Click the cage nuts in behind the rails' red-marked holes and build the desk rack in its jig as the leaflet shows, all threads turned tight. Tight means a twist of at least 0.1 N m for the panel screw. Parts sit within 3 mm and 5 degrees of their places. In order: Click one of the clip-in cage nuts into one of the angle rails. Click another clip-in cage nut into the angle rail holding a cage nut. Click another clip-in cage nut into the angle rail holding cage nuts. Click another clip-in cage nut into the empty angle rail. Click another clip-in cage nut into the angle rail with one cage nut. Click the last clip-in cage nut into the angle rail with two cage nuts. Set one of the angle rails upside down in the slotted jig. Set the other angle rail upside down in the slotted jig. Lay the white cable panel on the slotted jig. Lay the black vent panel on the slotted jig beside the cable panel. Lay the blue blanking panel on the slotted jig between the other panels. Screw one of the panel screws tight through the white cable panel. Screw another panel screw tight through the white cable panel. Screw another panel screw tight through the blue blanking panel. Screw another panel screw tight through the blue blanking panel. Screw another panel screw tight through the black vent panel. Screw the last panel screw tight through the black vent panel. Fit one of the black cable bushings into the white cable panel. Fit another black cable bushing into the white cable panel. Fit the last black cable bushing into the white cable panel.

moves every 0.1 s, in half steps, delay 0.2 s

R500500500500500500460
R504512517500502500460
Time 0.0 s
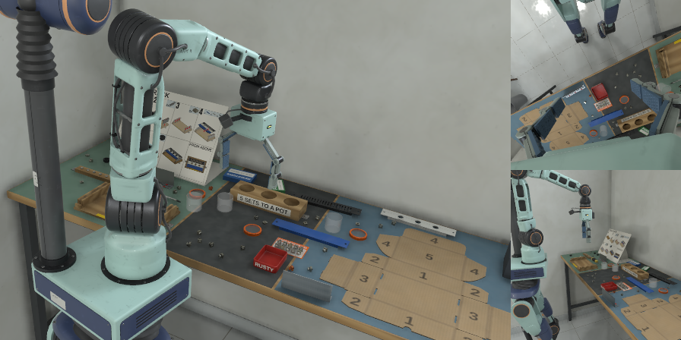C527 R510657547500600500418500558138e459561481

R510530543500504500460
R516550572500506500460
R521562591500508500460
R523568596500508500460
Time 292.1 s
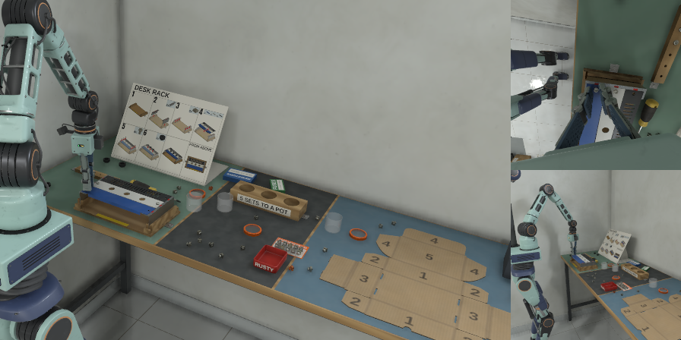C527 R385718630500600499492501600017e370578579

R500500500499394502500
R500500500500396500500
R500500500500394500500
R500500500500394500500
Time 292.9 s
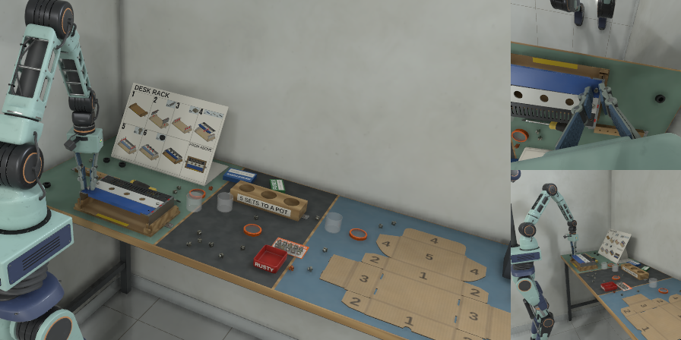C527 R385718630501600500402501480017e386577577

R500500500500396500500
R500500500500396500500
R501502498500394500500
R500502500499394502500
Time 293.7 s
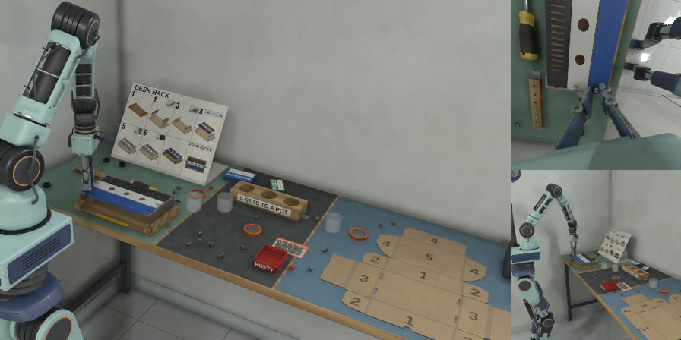C527 R385718630500600500522500402017e402580576

R500500500499394502500
R498500499499394502500
R500502500500394500500
R500502500500394500500
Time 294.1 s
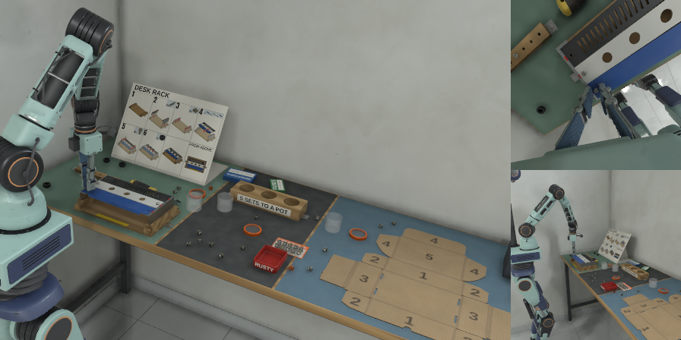C527 R385718630500600500579500439017e409583575

R500500500500394500500
R500500500500400500500
R500500500500422500500
R500500500500450500500
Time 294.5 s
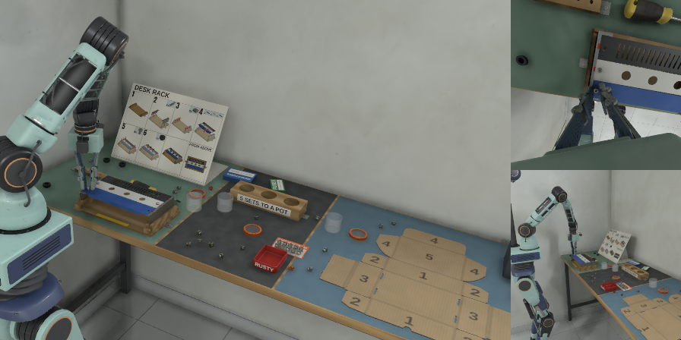C527 R385718630500600500598500521017e419589574

R500500500500478500500
hold
hold
R500500500500516500483
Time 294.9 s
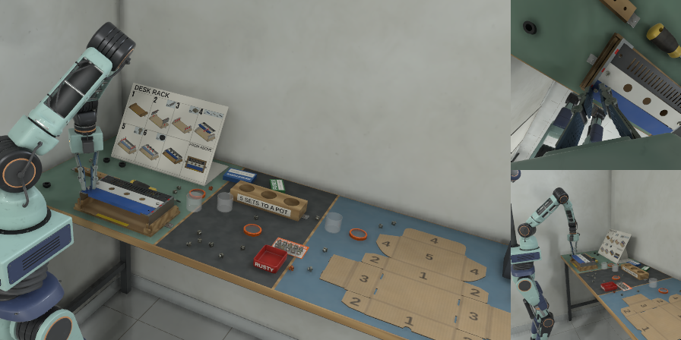C527 R385718630500600500590500543017e422590574

R500500500500536500500
R500500500500566500500
R500500500500594500500
R500500500500606500500
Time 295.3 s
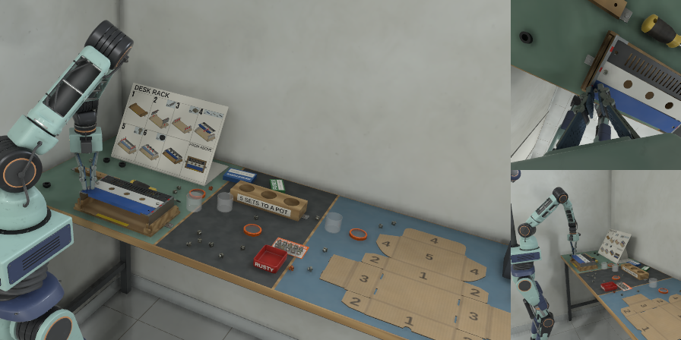C527 R385718630500600500598500517010e419588574

R500500500500608500500
R500500500500608500500
R500500500500610500500
R498500499501608498500
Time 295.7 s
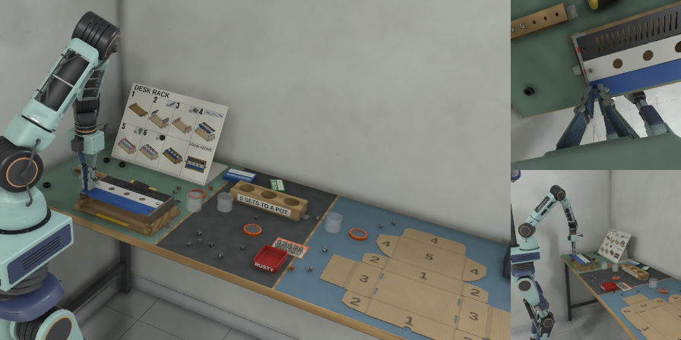C527 R385718630499600500587501450009e413585575

R498500499501608498500
R500500500500608500500
R500500500500610500500
R500500500500610500500
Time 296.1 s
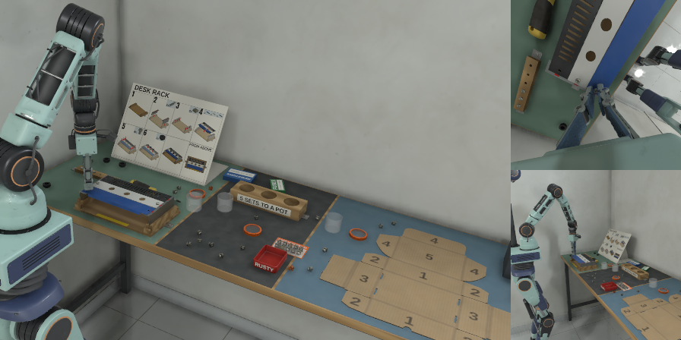C527 R385718630500600501524501403009e403581576

R500500500501608498500
R500500500500608500500
R500500500500608500500
R500500500501606498500
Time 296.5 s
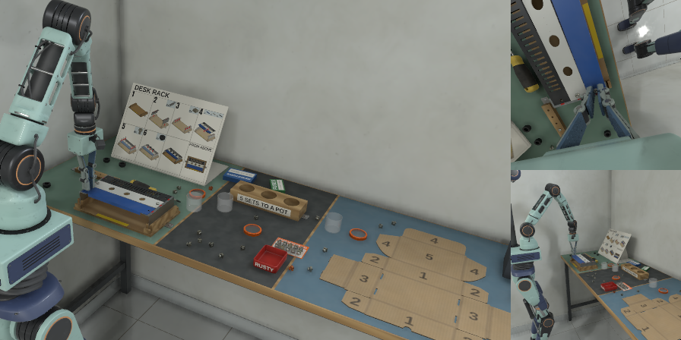C527 R385718630500600501445501416009e395579577

R500500500501608498500
R500500500500610500500
R500500500500606500500
R500500500501608498500
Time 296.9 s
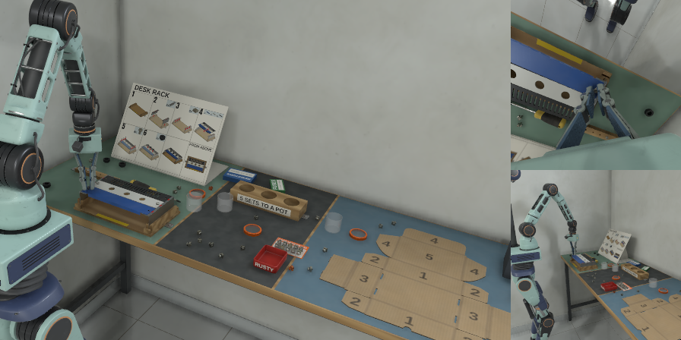C527 R385718630500600500402500481009e387577577

R500500500501608498500
R500500500500608500500
R502500501500608500500
R502500501501608498500
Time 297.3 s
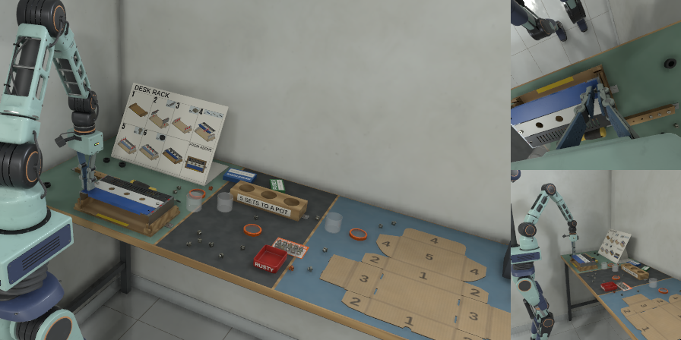C527 R385718630500600500419500558009e380577578

R502500501501610498500
R500500500500610500500
R500500500500606500500
R500500500499606497500
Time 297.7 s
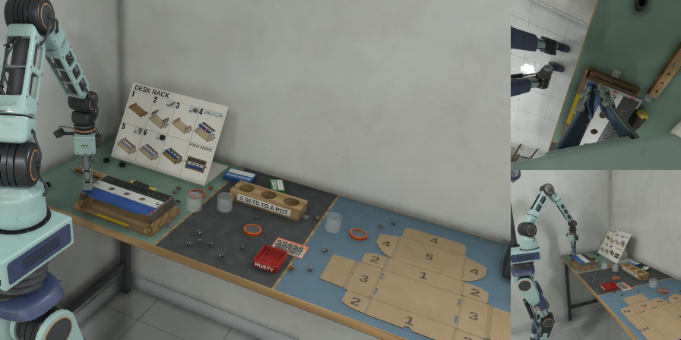C527 R385718630500600500487500599009e372578579

R500500500499608497500
R501500498500610500500
R501500498500608500500
R501500498501608498500
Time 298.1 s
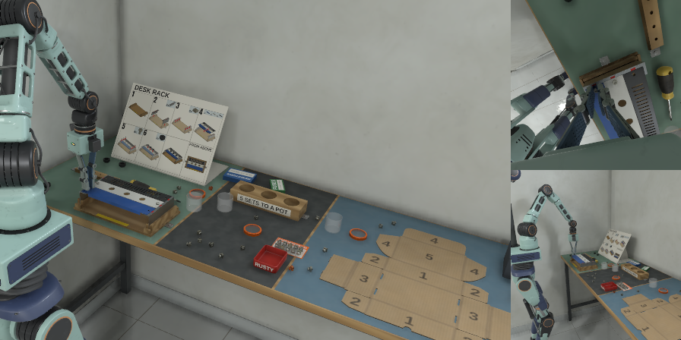C527 R385718630500600499562501579009e364579580

R500500500501600498500e469508502
R500500500500562500500
R500500500500524500500
hold
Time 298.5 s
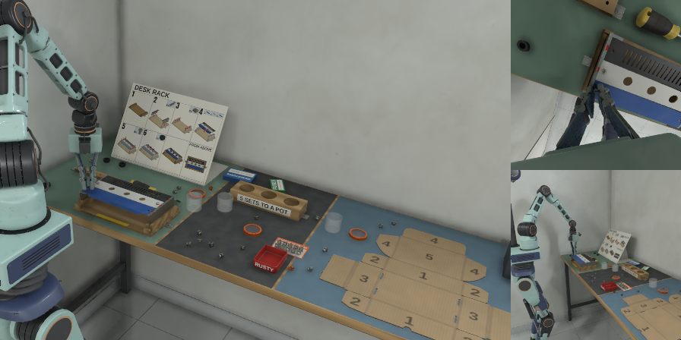C527 R385718630500600500599500515009e357581581

hold
R500500500500484500510
R500500500498464499508
R501500498498432499500
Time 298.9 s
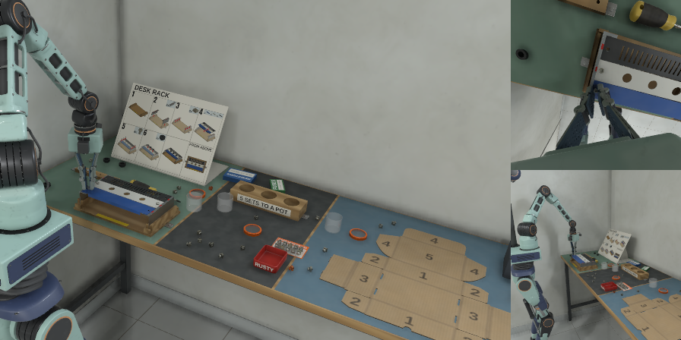C527 R385718630500600500599500512009e357581581

R500500500499406502500
R500500500499396502500
R500500500500394500500
R500500500500394500500
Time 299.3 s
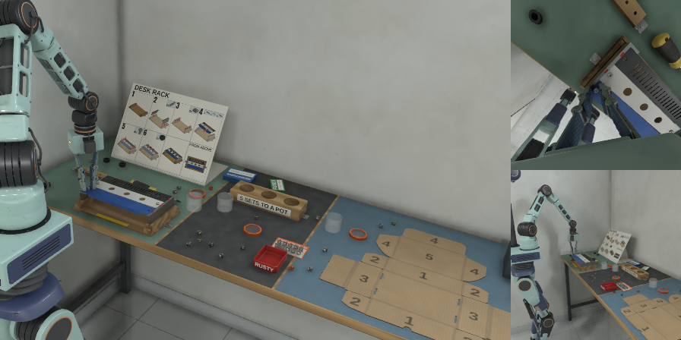C527 R385718630500600499571501570017e363579581

R500498500500394500500
R500498500499394502500
R500500500499394502500
R500502500500394500500
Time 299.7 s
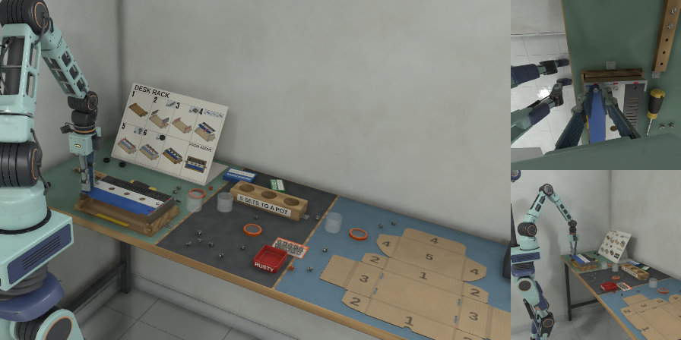C527 R385718630501600500510500599017e369578580

R500500500500394500500
R500500500498394499500
R502500501498394499500
R500500500499394502500
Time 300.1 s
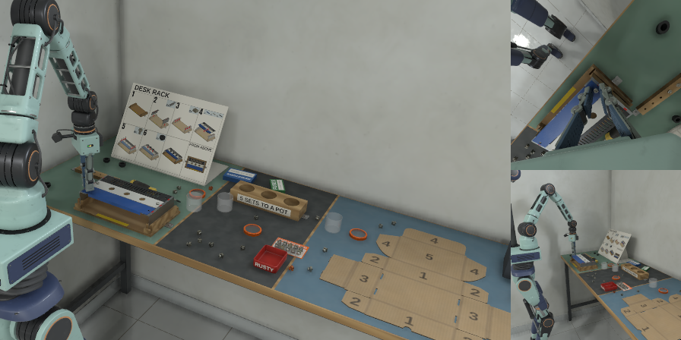C527 R385718630501600500428501570017e378577579

R500500500499392502500
R500500500500394500500
R498500499500392500500
R500500500499392502500
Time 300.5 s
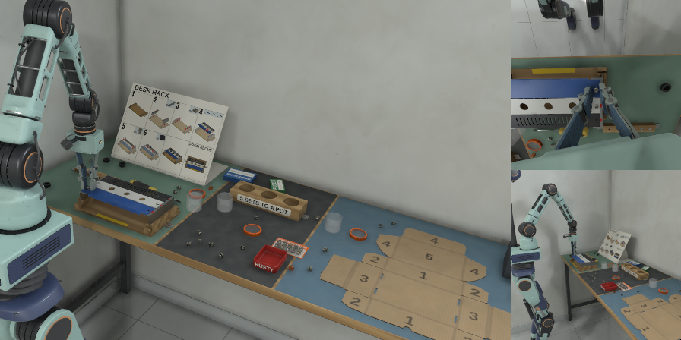C527 R385718630501600500400501508017e383577578

R500500500497394501500
R500500500500394500500
R500502500500394500500
R501502498500392500500
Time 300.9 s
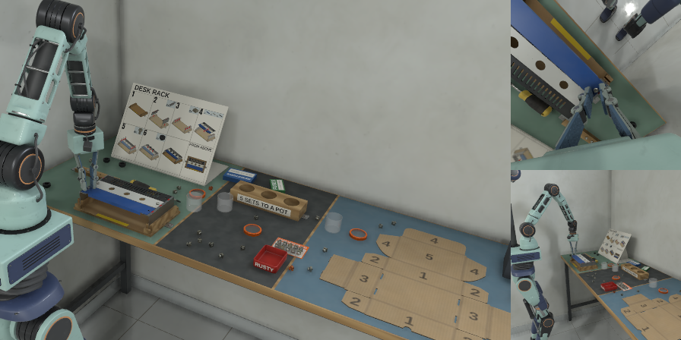C527 R385718630500600500425500434017e391578577

R500500500500394500500
R500500500500396500500
R500500500500394500500
R500500500499394502500
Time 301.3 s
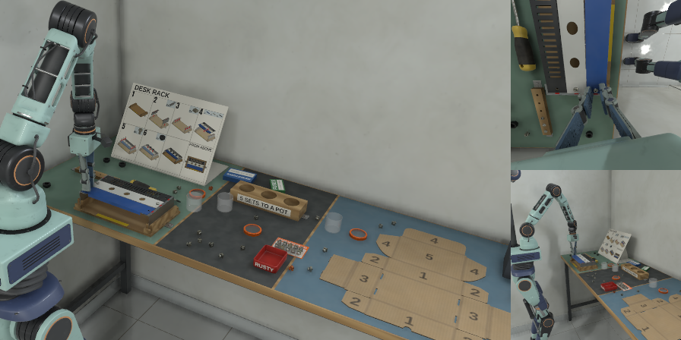C527 R385718630500600501496501400017e398579576

R500500500499394502500
R500500500500394500500
R500500500500394500500
R500502500500392500500
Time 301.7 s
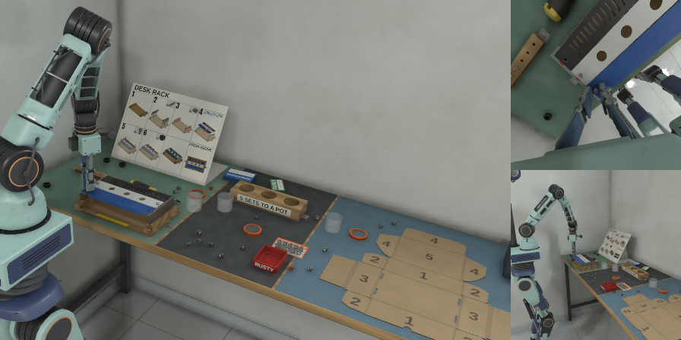C527 R385718630500600500575500434017e409583575

R500502500500392500500
R500500500500392500500
R500500500500398500500
R500500500500424500500
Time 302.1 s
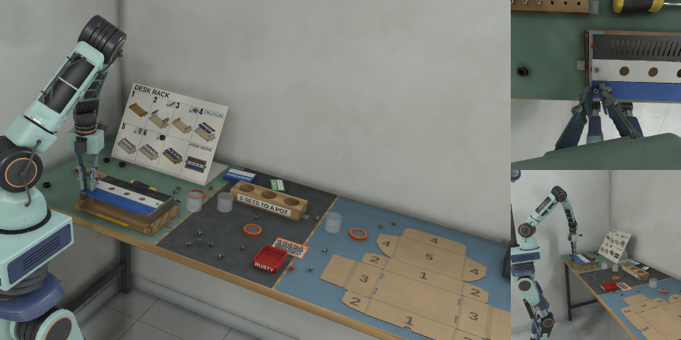C527 R385718630500600500600500498017e416587575

R500500500500450500500
R500500500500476500500
hold
hold
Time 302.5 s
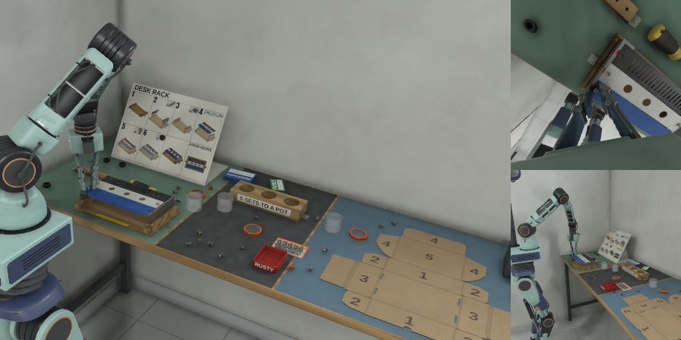C527 R385718630500600500588500547017e422591574

hold
R500500500500516500483
R500500500500536500500
R498500499500566500500
R500500500500594500500
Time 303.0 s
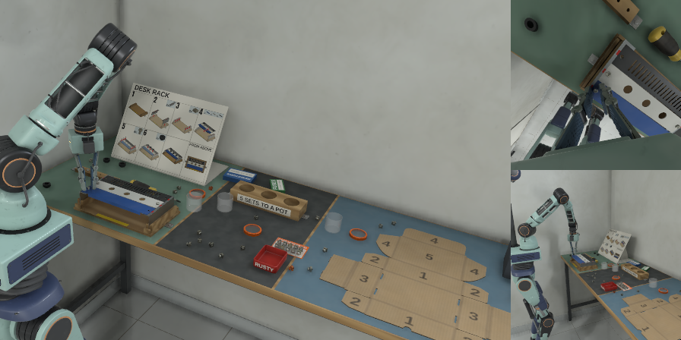C527 R385718630500600500592500540015e421590574

R500500500500608500500
R500500500500608500500
R500500500500608500500
R500500500500610500500
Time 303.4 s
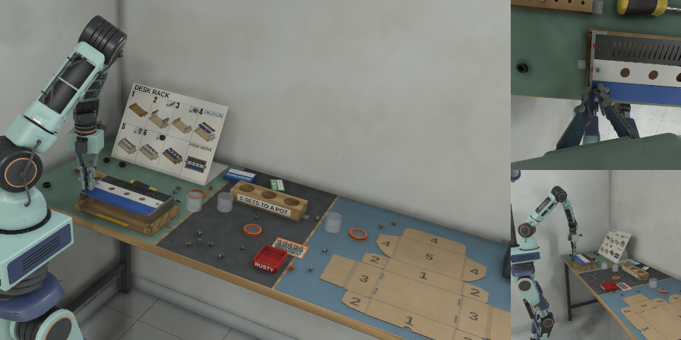C527 R385718630500600500598500482009e415586575

R498500499500610500500
R498500499500610500500
R498500499500610500500
R500500500498610499500
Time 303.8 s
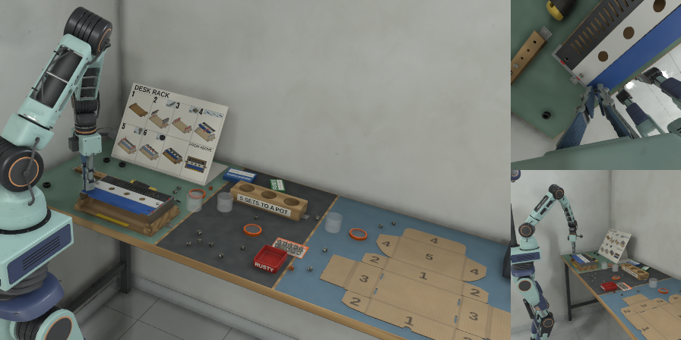C527 R385718630499600501555501417009e407582576

R500500500498608499500
R500500500501610498500
R500500500501608498500
R499500502500610500500
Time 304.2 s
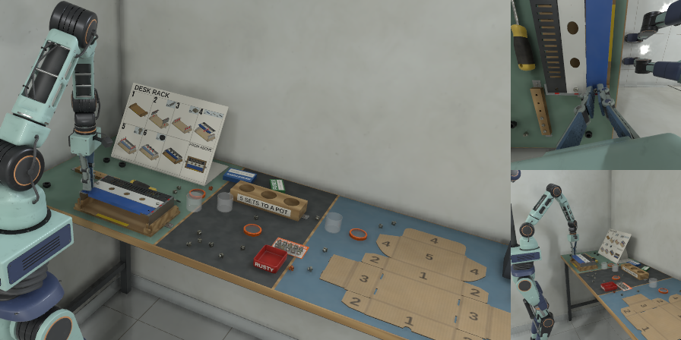C527 R385718630500600500476500403009e398579577

R500500500500608500500
R500500500501608498500
R500500500501608498500
R500500500500610500500
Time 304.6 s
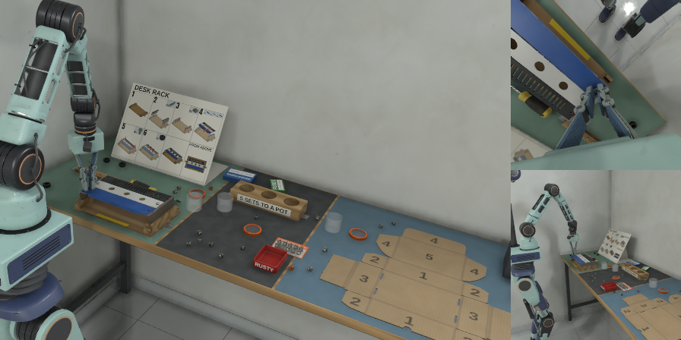C527 R385718630500600500413500450009e390578578

R500500500500610500500
R500500500501608498500
R500500500501610498500
R500500500501610498500
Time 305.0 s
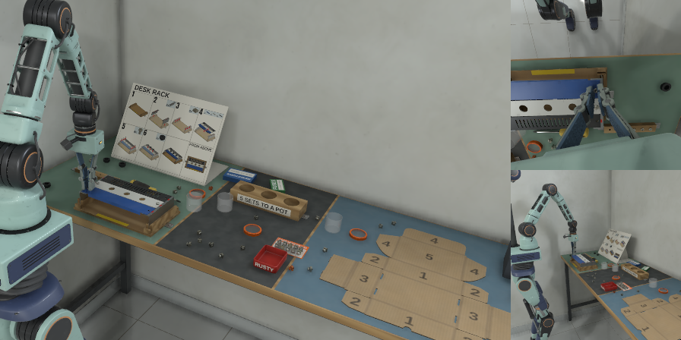C527 R385718630500600500408500538009e380577579

R500500500500608500500
R500500500500610500500
R500500500500610500500
R500500500499608497500
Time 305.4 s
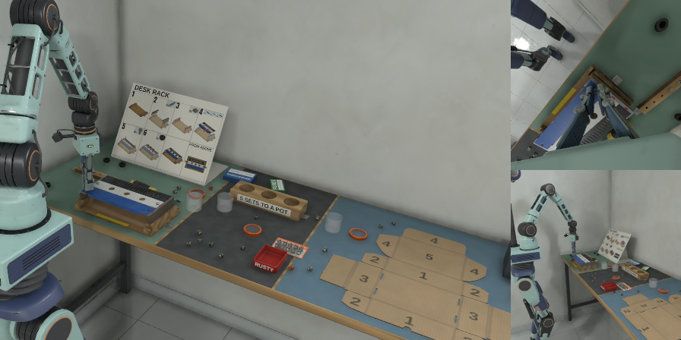C527 R385718630500600500465500594009e373578580

R500500500501608498500
R500500500501610498500
R500500500500610500500
R500500500500608500500e470508505
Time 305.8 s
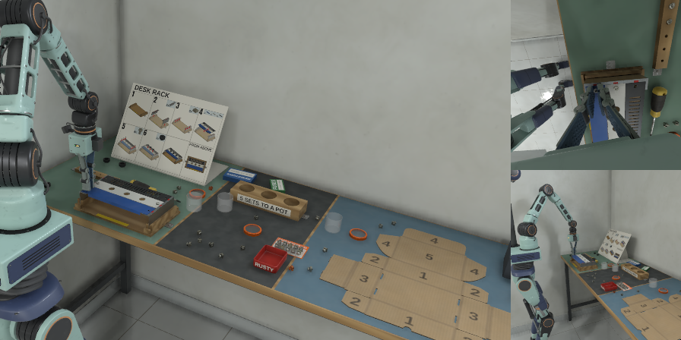C527 R385718630500600500535500594009e367579580

R500500500501608498500
R500500500500602500500
R500500500500564500500
hold
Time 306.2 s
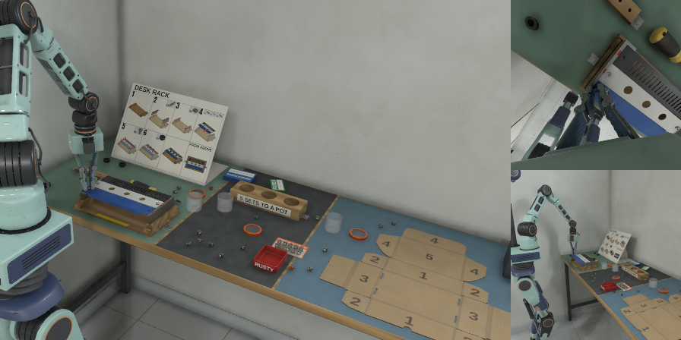C527 R385719630500600500592500539009e359580581

hold
R500498500500500500500
hold
hold
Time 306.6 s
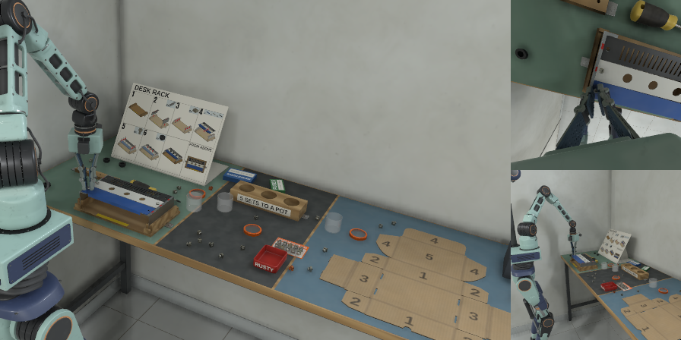C527 R385719630500600500599500511009e357581581

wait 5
R500496500500484500510
R500494500500464500508
R500494500500434500500
R501500498498406499500
R500500500498394499500
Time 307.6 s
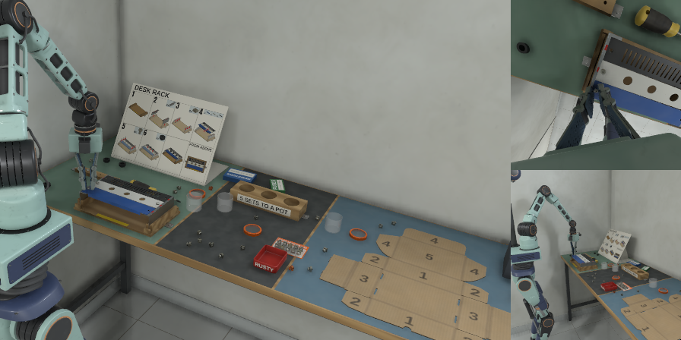C527 R385718630500600500596500530017e359580581

R500500500499392502500
R500500500499392502500
R500500500500392500500
R498500499500392500500
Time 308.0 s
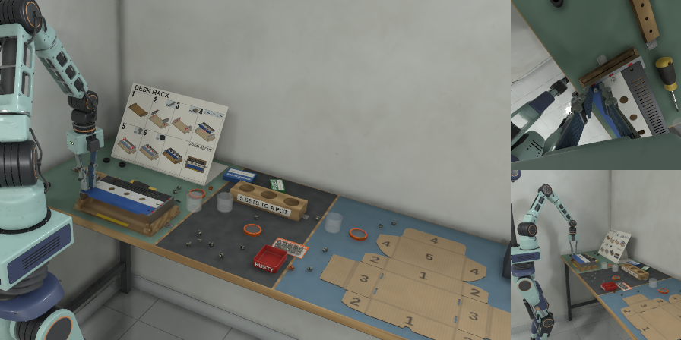C527 R385718630500600499556500583017e365579580

R499500497499390502500
R500500500499392502500
R502500501500394500500
R500500500500392500500
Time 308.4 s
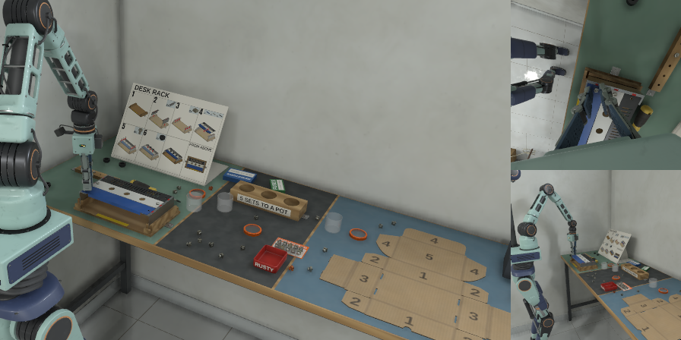C527 R385718630500600500477500597017e372577579

R500500500498394499500
R500500500498392499500
R500500500499392502500
R500500500499392502500
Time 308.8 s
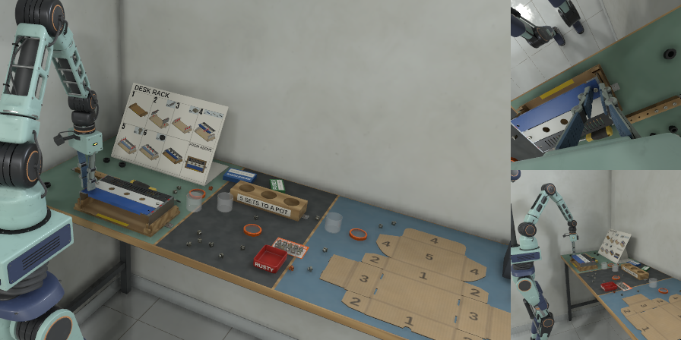C527 R385718630501600500414501552017e379577578

R500500500500392500500
R500500500500392500500
R500500500500392500500
R500502500499392502500
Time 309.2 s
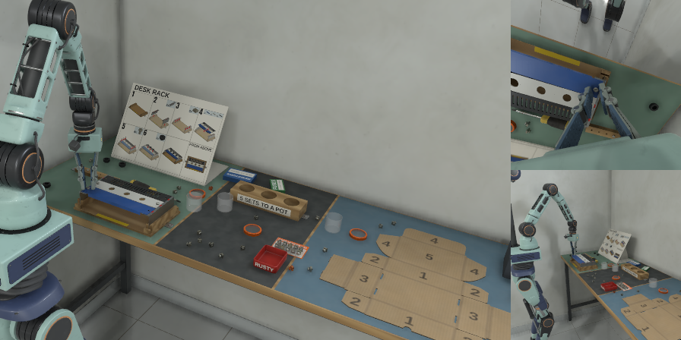C527 R385718630501600500404501474017e387577577

R500502500499390502500
R500500500500392500500
R500500500500394500500
R500500500500392500500
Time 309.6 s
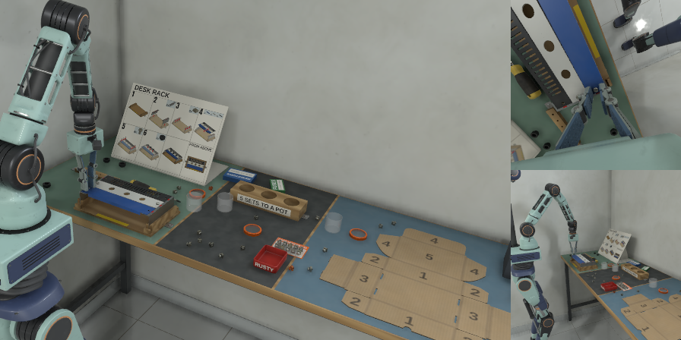C527 R385718630500600500453500412017e395578577

R500500500500392500500
R500500500500392500500
R500500500500394500500
R500500500500392500500
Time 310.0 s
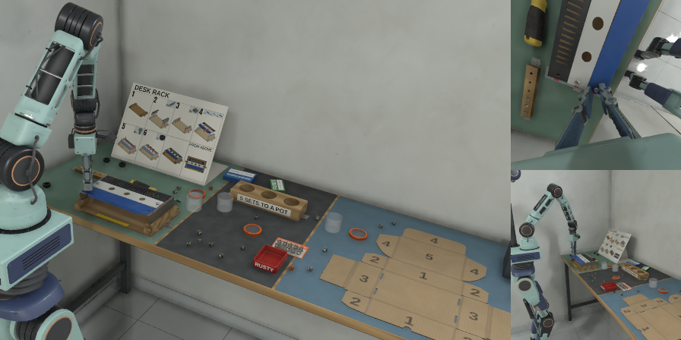C527 R385718630500600500532500405017e403581576

R500502500500392500500
R500502500500392500500
R500500500498392499500
R500500500500392500500
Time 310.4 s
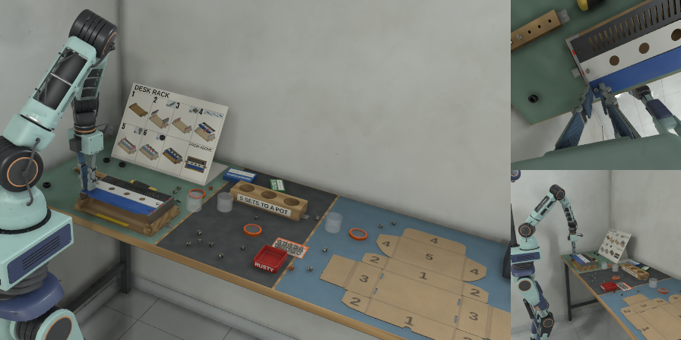C527 R385718630500600500590500457017e412584575

R500500500499398502500
R501502498499420502500
R500502500500448500500e529522499
R497500501500478500500
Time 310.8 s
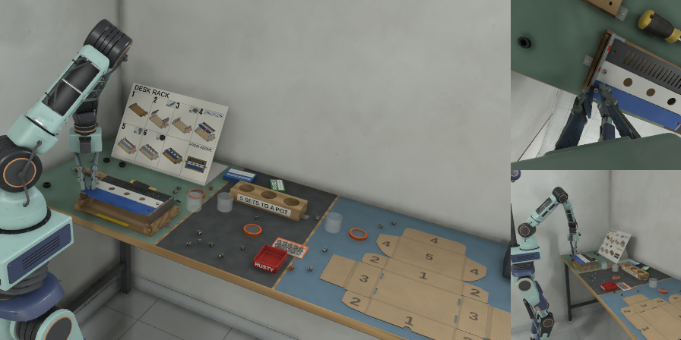C527 R385718630500600500591500541017e422591574

R498500499500494500500
hold
hold
hold
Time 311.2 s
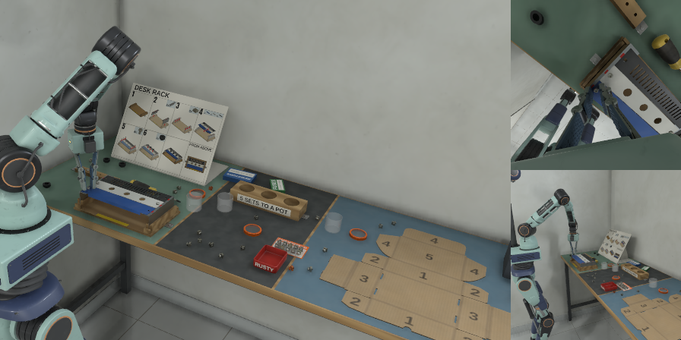C527 R385718630500600500583500555017e424592574

hold
R500502500
hold
R500502500
hold
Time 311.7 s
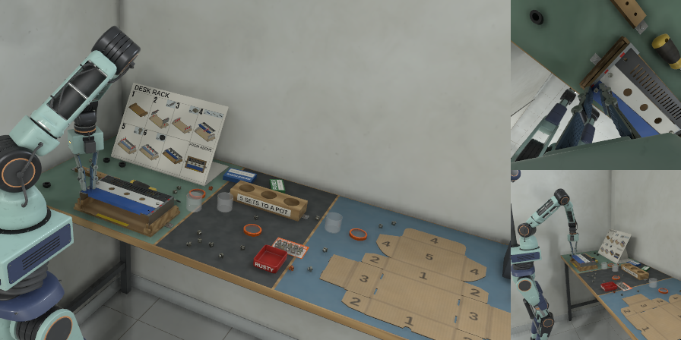C527 R385718630500600500584500555017e424592574

hold
R500500500500514500483
R500500500500536500500
R500500500500568500500
R500500500500594500500
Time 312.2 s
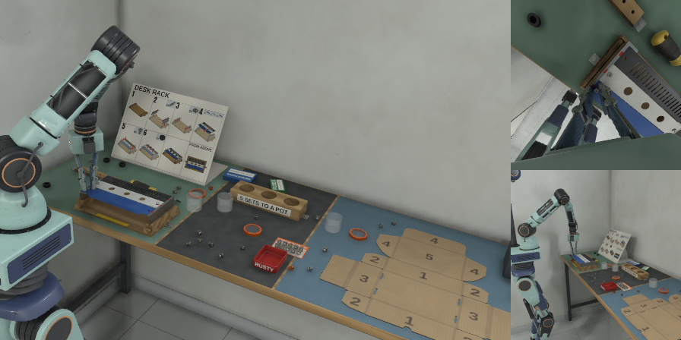C527 R385718630500600500588500548011e424592574

R500500500500608500500
R498500499500610500500
R498500499500612500500
R498500499500610500500
